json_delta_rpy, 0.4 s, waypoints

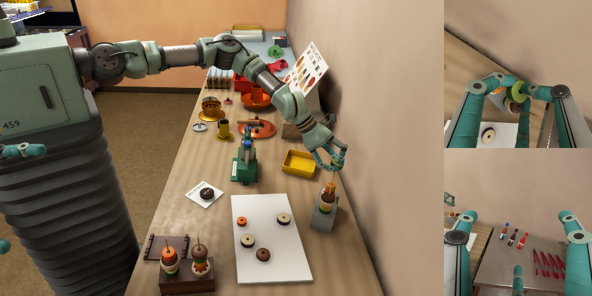R 499 -8 506, 63 77 -7, 76 -63 -14, 142, tips 0 -82 147, 71 41 147, -71 41 147. L 430 780 202, 56 41 -72, 62 37 69, 25, tips 0 14 141, 24 1 142, -23 2 142. Base. Camera 886 129 764, -73 38 -57, 47 88 -2

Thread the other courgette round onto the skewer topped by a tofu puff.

{"right": {"position": {"x": 0.8, "y": 1.7, "z": -0.2}}, "left": {"position": {"x": -0.6, "y": -1.4, "z": -18.9}, "rotation": {"roll": -0.3, "pitch": 0.7, "yaw": 0.0}, "grip": 0.07, "thumb": {"thumb_x": 0.0, "thumb_y": -5.1, "thumb_z": -2.4}, "index": {"index_x": -23.1, "index_y": -1.7, "index_z": -7.5}, "middle": {"middle_x": 22.9, "middle_y": -2.4, "middle_z": -7.7}}, "base": {"forward": 0.1, "left": 0.2, "turn_left": 0.0}}
